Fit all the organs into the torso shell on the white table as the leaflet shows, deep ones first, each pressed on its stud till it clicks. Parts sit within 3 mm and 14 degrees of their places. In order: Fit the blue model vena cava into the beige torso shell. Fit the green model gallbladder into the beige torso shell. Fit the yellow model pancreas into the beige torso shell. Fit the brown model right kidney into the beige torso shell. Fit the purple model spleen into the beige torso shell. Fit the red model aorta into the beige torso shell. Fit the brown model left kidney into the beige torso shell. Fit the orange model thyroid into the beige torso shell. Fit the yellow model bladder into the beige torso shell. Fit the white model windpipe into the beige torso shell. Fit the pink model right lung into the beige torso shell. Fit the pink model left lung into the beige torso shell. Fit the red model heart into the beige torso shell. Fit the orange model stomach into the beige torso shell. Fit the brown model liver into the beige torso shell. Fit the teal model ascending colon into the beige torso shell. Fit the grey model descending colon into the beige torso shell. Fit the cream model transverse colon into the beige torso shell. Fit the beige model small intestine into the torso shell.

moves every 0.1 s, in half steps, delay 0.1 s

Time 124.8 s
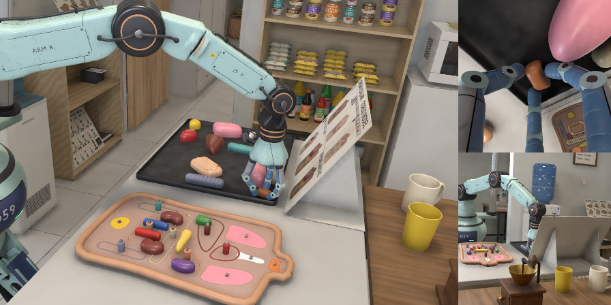C525 R533638493500600500598500518027t500480647i519511647m481511647e457539475

Rt500504498i493496497m506497497
Rt500505497i490494495m508495496
Ri491495496m507496497
hold
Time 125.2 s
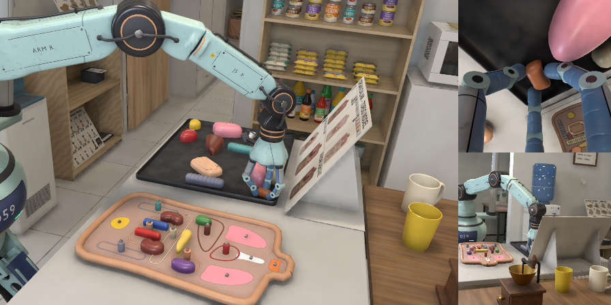C525 R533638493500600500598500518025t500480646i518511646m482510646e457539475

hold
R498486499m507498497
R498470495500502500500
R496452478500514500500
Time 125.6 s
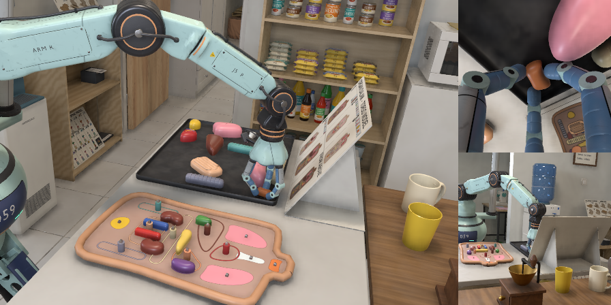C525 R533636493500600500598500518025t500480646i518511646m482510646e456536474

R494442454499528502500
R492456428499544502500
R490478410500556500500
R493492395500562500500
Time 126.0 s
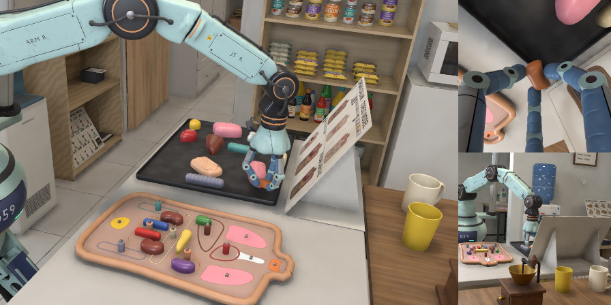C525 R532627483500600500600500497025t500481646i518511646m482510646e454529469

R495498387499566502500
R499500385499570502500
R501502384498570499500
R504504383498568499500
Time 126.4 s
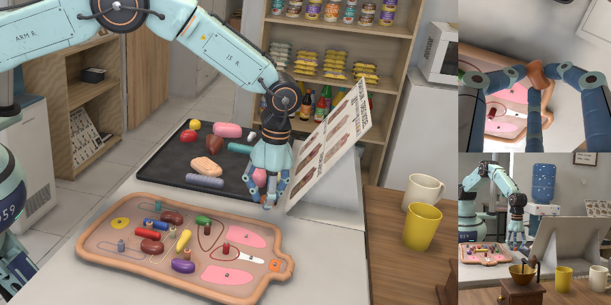C525 R531626459499600500586501450025t500481646i518511646m482510646e453525457

R507506386499566502500
R510510393499562502500
R512514407498554499500
R510514429498540499500
